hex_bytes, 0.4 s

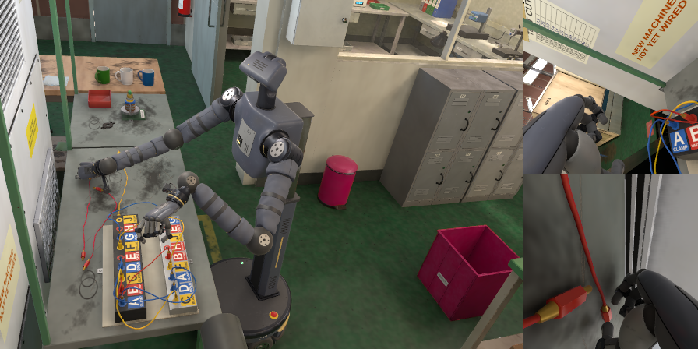R -628 1233 1666, -13 64 76, -96 10 -25, 15, tips 17 26 106, 18 68 108, 7 43 74, -10 40 66, -22 39 60. L -204 980 1012, 4 83 -55, 77 33 55, 36, tips 15 -12 111, 15 -81 112, 6 -44 74, -10 -40 66, -21 -39 60. Base. Camera 1237, 8 55 83, 99 -14 0

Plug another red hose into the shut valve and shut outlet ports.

85B80B84F800800800EBD8028328017FC7B27FF800800800800800800800800800800800800800800800A04800800800800800800800800800800800800800800800800800800
